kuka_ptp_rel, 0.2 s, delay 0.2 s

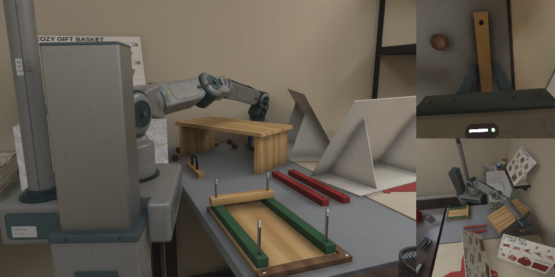R joints 28 80 -36 29 47 70 118, 694 -416 18, 21 5 -98, 24 -97 1, 35. Torso joints 606. Base. Camera -739 -210 350, 98 0 -20, 0 -100 -2

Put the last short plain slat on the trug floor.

PTP_REL {A1 0.07, A2 0.14, A3 0.00, A4 -0.26, A5 -0.01, A6 0.06, A7 0.09}
GRIP(0.0)
